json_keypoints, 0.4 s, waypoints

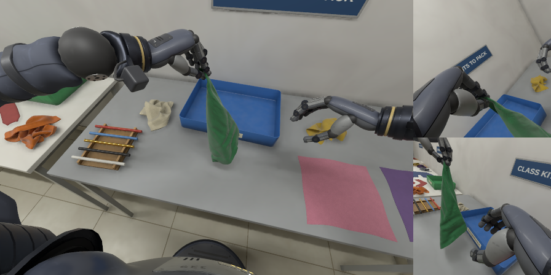R 445 -180 321, 0 58 -82, 78 52 36, 45, tips 14 17 124, 21 77 125, 4 77 125, -13 77 122, -28 79 109. L 479 82 428, 40 -46 -79, -62 50 -61, 0, tips 14 -41 125, 21 -51 126, 4 -48 125, -13 -47 122, -27 -49 110. Base. Head 10 52. Camera 124 13 643, 60 11 -79, 17 -98 0
{"right": {"points": [445.2, -248.8, 419.4, 419.4, -196.4, 309.7, 470.0, -162.7, 333.2], "thumb": [14.5, 16.7, 124.3], "index": [20.9, 76.8, 125.3], "middle": [4.0, 77.0, 125.4], "ring": [-12.7, 77.1, 121.7], "little": [-27.8, 79.1, 109.2]}, "left": {"points": [430.9, 137.6, 522.8, 472.9, 87.3, 421.7, 485.3, 77.2, 433.8], "thumb": [14.3, -40.7, 125.0], "index": [20.7, -51.2, 125.8], "middle": [4.3, -47.5, 125.2], "ring": [-12.6, -46.6, 121.8], "little": [-27.2, -48.7, 109.5]}, "base": [0.0, 0.0, 0.000], "head": [0.175, 0.909]}

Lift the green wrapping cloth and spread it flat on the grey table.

{"right": {"points": [464.4, -263.4, 363.0, 417.9, -194.2, 271.1, 471.6, -165.0, 287.7], "thumb": [14.6, 16.9, 124.3], "index": [20.8, 76.4, 125.2], "middle": [4.1, 76.5, 125.3], "ring": [-12.7, 76.1, 121.7], "little": [-27.8, 78.8, 109.2]}, "left": {"points": [430.6, 129.6, 530.3, 474.3, 79.7, 429.8, 486.1, 69.3, 442.1], "thumb": [17.0, -60.6, 117.1], "index": [19.4, -38.3, 121.0], "middle": [4.8, -43.6, 122.7], "ring": [-12.6, -47.2, 121.8], "little": [-27.1, -49.3, 109.5]}, "base": [0.1, 0.0, 0.000], "head": [0.177, 0.909]}
